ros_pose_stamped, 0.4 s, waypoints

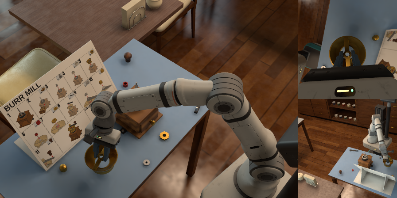R 447 426 107, -15 27 -95, 88 47 0, 25. Camera -115 705 1245, 45 -40 -80, -65 -76 1
pose: {position: {x: 0.4465, y: 0.4260, z: 0.1072}, orientation: {x: -0.507, y: -0.847, z: -0.081, w: 0.135}}
gripper: {position: 0.0249}

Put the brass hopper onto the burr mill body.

pose: {position: {x: 0.4848, y: 0.3315, z: 0.2271}, orientation: {x: -0.557, y: -0.815, z: -0.089, w: 0.131}}
gripper: {position: 0.0137}
